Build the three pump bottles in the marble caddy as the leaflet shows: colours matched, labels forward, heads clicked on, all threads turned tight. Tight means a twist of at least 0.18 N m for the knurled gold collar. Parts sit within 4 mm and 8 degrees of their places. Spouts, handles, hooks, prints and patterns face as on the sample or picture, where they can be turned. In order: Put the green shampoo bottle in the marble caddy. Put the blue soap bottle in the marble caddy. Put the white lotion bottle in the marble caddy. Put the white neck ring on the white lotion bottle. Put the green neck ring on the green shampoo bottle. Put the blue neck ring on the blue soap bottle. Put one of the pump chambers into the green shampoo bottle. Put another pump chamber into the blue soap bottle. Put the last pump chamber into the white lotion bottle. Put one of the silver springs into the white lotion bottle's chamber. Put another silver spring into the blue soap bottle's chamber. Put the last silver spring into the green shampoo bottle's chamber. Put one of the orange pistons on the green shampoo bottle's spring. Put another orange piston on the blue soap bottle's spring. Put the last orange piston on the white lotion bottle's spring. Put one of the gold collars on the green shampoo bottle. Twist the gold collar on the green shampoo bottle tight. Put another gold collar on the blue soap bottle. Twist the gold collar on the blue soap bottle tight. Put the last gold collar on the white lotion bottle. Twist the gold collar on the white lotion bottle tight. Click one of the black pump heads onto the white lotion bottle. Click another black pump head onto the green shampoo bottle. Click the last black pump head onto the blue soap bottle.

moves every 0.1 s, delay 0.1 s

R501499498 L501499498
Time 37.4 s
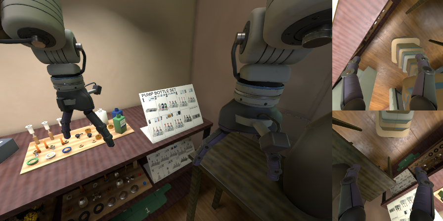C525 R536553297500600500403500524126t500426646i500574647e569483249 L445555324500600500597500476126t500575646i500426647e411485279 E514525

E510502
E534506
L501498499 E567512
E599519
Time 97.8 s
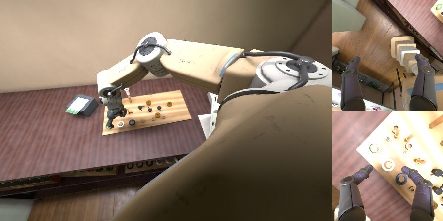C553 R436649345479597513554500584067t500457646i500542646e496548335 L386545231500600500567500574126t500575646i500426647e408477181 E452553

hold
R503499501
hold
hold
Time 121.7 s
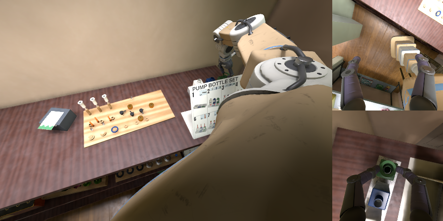C553 R598627419542588521546500411034t500475645i500526646e566543355 L385545231500600500567500574126t500575646i500426647e407477181 E452553

hold
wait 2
R500497497
R499497495
hold
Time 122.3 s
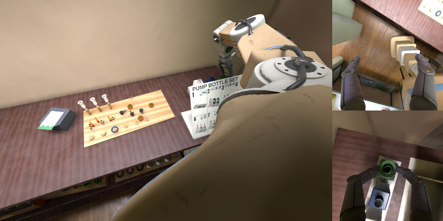C553 R598627420542588522547500411034t500475645i500526646e567543355 L385545231500600500567500574126t500575646i500426647e407477181 E452553

hold
hold
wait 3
R499498498
R498500499
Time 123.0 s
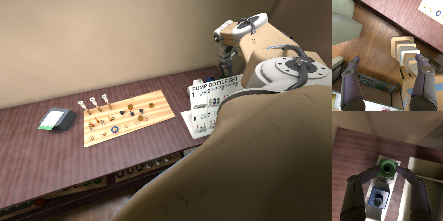C553 R598627419542588522547500411034t500475645i500526646e568542354 L385545231500600500567500574126t500575646i500426647e407477181 E452553

R498502499
R499503498
R500504497
R500503498
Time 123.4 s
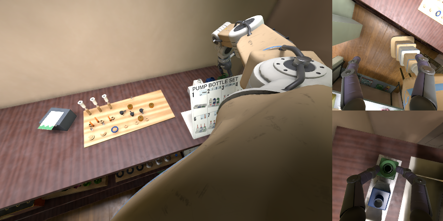C553 R597629419542588522547500411034t500475645i500526646e566544355 L385545231500600500567500574126t500575646i500426647e407477181 E452553

R500503498
R500503498
R499502498
hold
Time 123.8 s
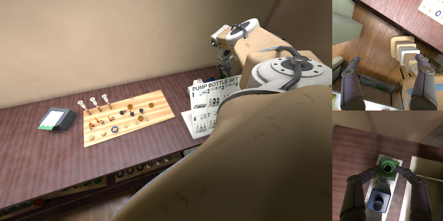C553 R597631419542588522547500411034t500475645i500526646e564546355 L385545231500600500567500574126t500575646i500426647e407477181 E452553

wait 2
Rt500505499i500492498
R500497497t500501500i500499500
Rt500498500i500502500
Rt500496500i500504500
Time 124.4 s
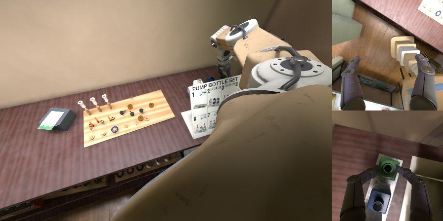C553 R597632419542588522547500412035t500474646i500526646e564546355 L385545231500600500567500574126t500575646i500426647e407477181 E452553

hold
hold
Rt500498500
R500493498t500488500i500511500
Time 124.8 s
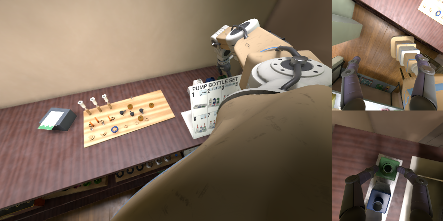C553 R597631419542588522547500411042t500471646i500530646e565546355 L385545231500600500567500574126t500575646i500426647e407477181 E452553

R499484497t500487500i500512500
R490478492
R474475484499498500500i500505500
R459478477498495501500
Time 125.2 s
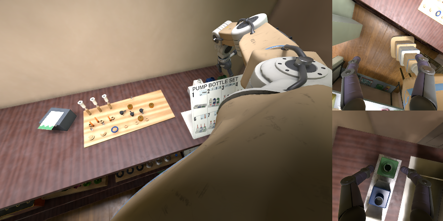C553 R595627418542588522547500412064t500459646i500540646e569541354 L385545231500600500567500574126t500575646i500426647e407477180 E452553

R448486472496491501500
R442494469493486501500
R439499468491481502500
R440501468491480502500
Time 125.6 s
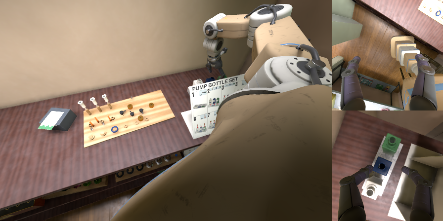C553 R574621408537590523559496419067t500458646i500541646e574535353 L385545231500600500567500574126t500575646i500426647e407477181 E452553

R439502467490478503500e481495507 Le500500502
R440503467491478503500e476493507
R439503467492478503500e473493507
R440504467492477503500e469495507
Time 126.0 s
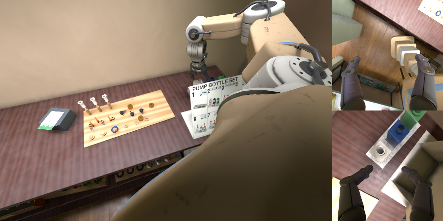C553 R547622395527594522581490443067t500458646i500541646e568534355 L385545231500600500567500574126t500575646i500426647e407477181 E452553

R439503467493477503500e466493506
R440503467494478503500e463493505
R440502467495477503500
R440502468495476503500
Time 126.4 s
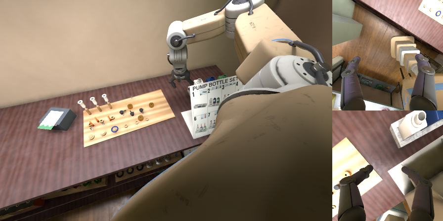C553 R521623382516596521596489474067t500457646i500541646e554530357 L385544232500600500567500574126t500575646i500426647e408477181 E452553

R441503468496477503500
R439503468497477504500
R441503469498477504500
R441503469498476504500
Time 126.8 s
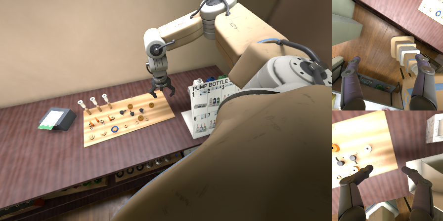C553 R495625369505598519599493510067t500457646i500541646e537530357 L386545232500600500567500574126t500575646i500426647e408477181 E452553

R442503469499477504500
R440503468500477504500
R442505469501477504500
R441508469502476504500
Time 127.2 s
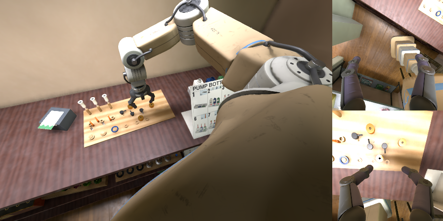C553 R468627356494598518590498544067t500457646i500541646e518532352 L386545231500600500567500574126t500575646i500426647e408477181 E452553

R442513470502477504500
R446519472502481504500
R450527474502484504500
R461531480502489503500
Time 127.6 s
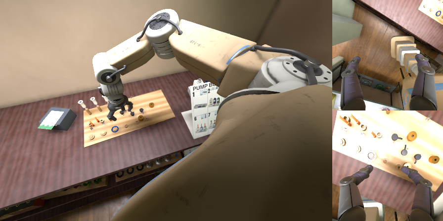C553 R442633343484597516571500571067t500457646i500541646e500538341 L386545231500600500567500574126t500575646i500426647e408477181 E452553

R475533487501494502500
R488528494501497502500
R497519499
R502510502
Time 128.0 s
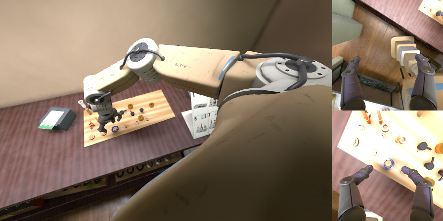C553 R430647337480597515562500579067t500457646i500541646e490549328 L386545231500600500567500574126t500575646i500426647e409477181 E452553

R503504502
hold
hold
hold
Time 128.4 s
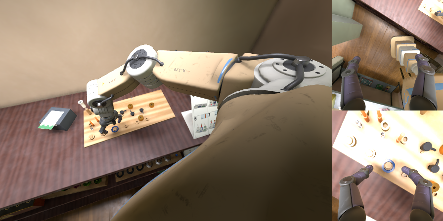C553 R429650337479597516562500578067t500457646i500541646e490551327 L386545231500600500567500574126t500575646i500426647e408477181 E452553

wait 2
R504499501
R504499502
R503499502
hold
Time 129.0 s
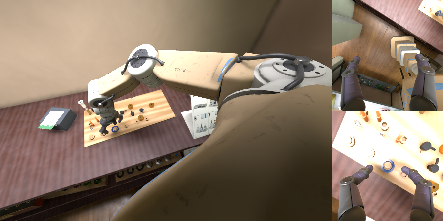C553 R430650337479597516562500578067t500457646i500541646e490551328 L386545231500600500567500574126t500575646i500426647e408477181 E452553

hold
hold
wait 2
R501503499t500505500i500495500
R501508498
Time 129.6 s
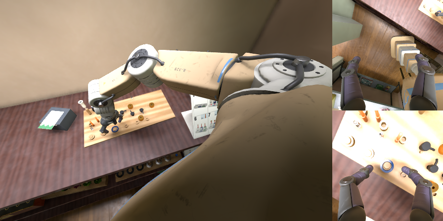C553 R430650338479596516562500578067t500458646i500541646e490551328 L386545231500600500567500574126t500575646i500426647e408477181 E452553

R501512498t500505500i500495500
R501513499t500505500i500495500
R501510499t500505500i500495500
R502507500t500503500i500495500
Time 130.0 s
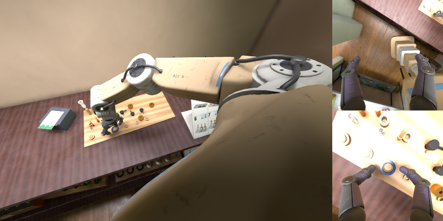C553 R430656337479597516562500578055t500464646i500536646e489556324 L386545231500600500567500574126t500575646i500426647e408477181 E452553

Rt500502500i500498500
Rt500504499i500494499
Rt500501500i500500501
Ri500501500
Rt500504501i500496501
Ri500495500
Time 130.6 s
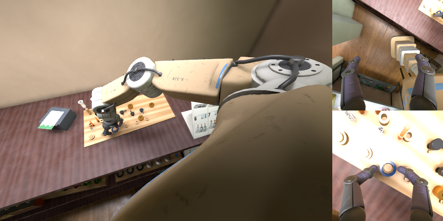C553 R430658337479597516562500578047t500468646i500532647e489557323 L386545231500600500567500574126t500575646i500426647e408477181 E452553

Rt500505500
Rt500506500i500494500
Rt500506500i500494500
Rt500502499i500496499
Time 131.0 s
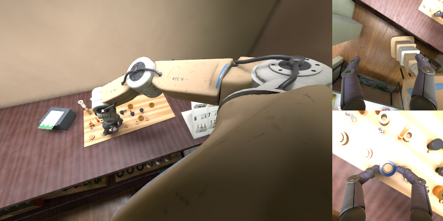C553 R430658337479597516562500578037t500473646i500527647e489557323 L386545231500600500567500574126t500575646i500426647e408477181 E452553

Rt500505498i500490497
Rt500509496i500484494
Rt500512496i500483494
hold
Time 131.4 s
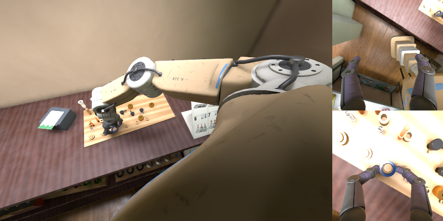C553 R430658337479597516562500578034t500474646i500525646e489557323 L386545231500600500567500574126t500575646i500426647e408477181 E452553

Rt500512497
hold
hold
R502490500
R503479500
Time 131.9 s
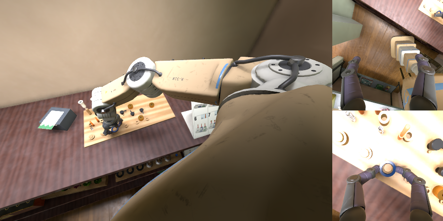C553 R430658337479597516562500578034t500474646i500525646e489557323 L386545231500600500567500574126t500575646i500426647e408477181 E452553

R510467503500501500500
R519458509499503499500
R532455517498507499500
R545460523497512499500
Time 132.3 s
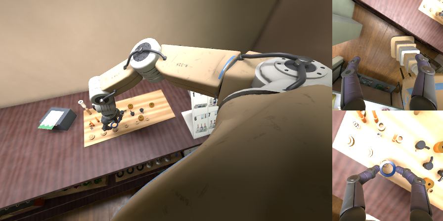C553 R433645339480597516564500577034t500475646i500525646e493547333 L386545231500600500567500574126t500575646i500426647e408477181 E452553

R553468527496517498500
R557475529496520497500
R559481531496522497500
R559486530496522496500
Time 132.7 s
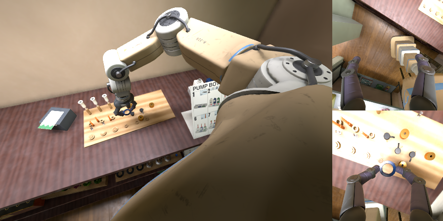C553 R454631350485597516580503560034t500475646i500525646e511536349 L386545231500600500567500574126t500575646i500426647e408477181 E452553

R560489530497522496500
R561491532497523496500e543492513
R561492531498523496500
R560492530499522497500
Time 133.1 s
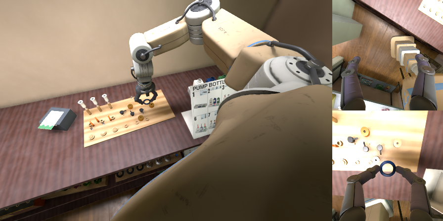C553 R479626363494599515595501531034t500475646i500525646e531533356 L386545231500600500567500574126t500575646i500426647e408477181 E452553

R560493530500522497500
R560493531501523497500
R559492530501522497500
R558492530502522497500
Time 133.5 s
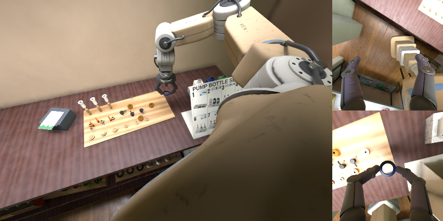C553 R505624377503599515600498497034t500475646i500525646e551532358 L386545231500600500567500574126t500575646i500426647e407477181 E452553

R558492530503522497500
R559492530504522498500
R558492530504521499500
R558492529504521499500e520499493
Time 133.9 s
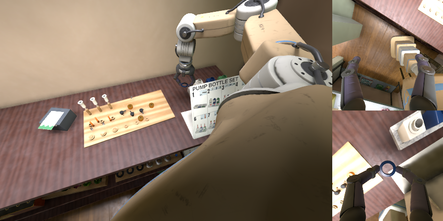C553 R531621391511598515593495465034t500475646i500525646e566532355 L385545232500600500567500574126t500575646i500426647e407477181 E452553

R559492530505522499500e516498494
R557494529505520499500
R557498529504517499500
R553502528504513499500
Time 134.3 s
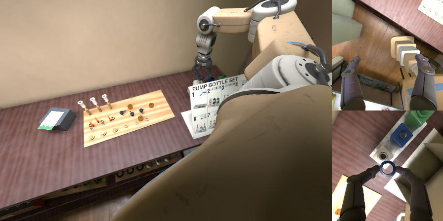C553 R557619404516597516578498437034t500475646i500525646e575532352 L385545232500600500567500574126t500575646i500426647e407477181 E452553

R542509522503508499500
R529515515
R515515508502501500500
R505512502
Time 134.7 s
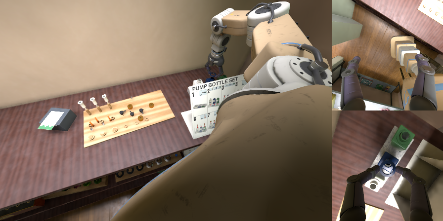C553 R576623414519597516568499427034t500475646i500525646e572535353 L385545231500600500567500574126t500575646i500426647e407477181 E452553

R500505498
R500501498
hold
hold
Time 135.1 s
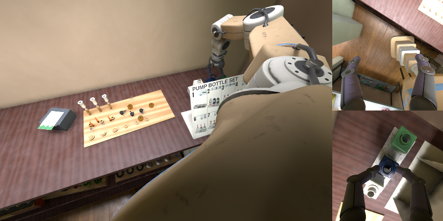C553 R577627414519597518568500426034t500475646i500525646e572537353 L385545231500600500567500574126t500575646i500426647e407477181 E452553

hold
hold
R499497497
R498497496
R498497497
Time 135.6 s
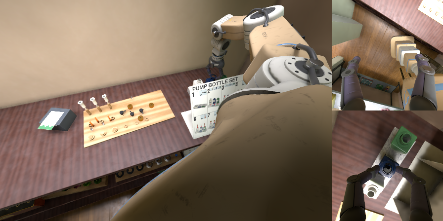C553 R577627414519597518568500426034t500475646i500525646e572537353 L385545231500600500567500574126t500575646i500426647e407477181 E452553

hold
R499498498
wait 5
R500499498
R500501497
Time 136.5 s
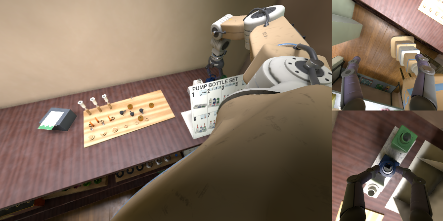C553 R576627414519597518568500426034t500475646i500525646e573537353 L385545231500600500567500574126t500575646i500426647e407477181 E452553

R500502497
R500503498
R500503498
R500503498
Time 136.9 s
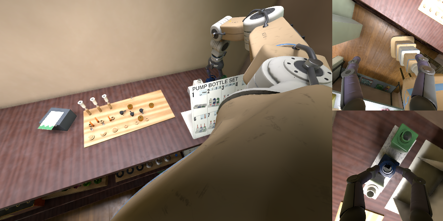C553 R576629414519597518568500426034t500475646i500525646e572538353 L385545231500600500567500574126t500575646i500426647e407477181 E452553

R500503498
R500504498
R500503498
hold
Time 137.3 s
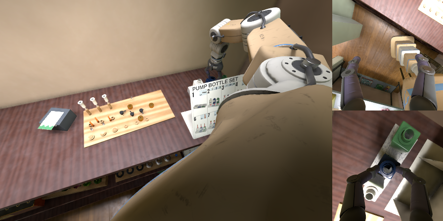C553 R576631414519597518568500426034t500475646i500525646e572539353 L385545231500600500567500574126t500575646i500426647e407477181 E452553

hold
R500497498t500510497i500486496
Rt500504499i500494499
Rt500499500i500501500
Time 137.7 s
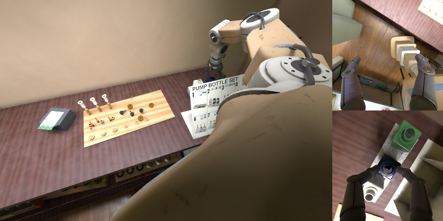C553 R576631414519597518568500426034t500474646i500525646e571539353 L385545231500600500567500574126t500575646i500426647e407477181 E452553

Rt500497500i500503500
Rt500496500i500504500
hold
Rt500497500
